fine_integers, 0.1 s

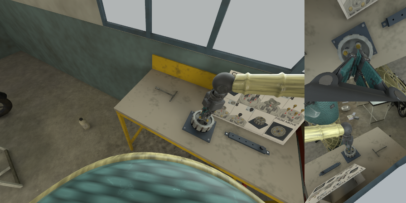R 565 -219 133, 1 0 -100, -92 -40 -1, 0. Base. Camera 122 12 729, 63 10 -77, 16 -99 0
56470,-21874,13342,-26235,17250,-159,0,0,0,0

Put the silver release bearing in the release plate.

56501,-21937,14205,-26237,17259,-134,0,4,2,3
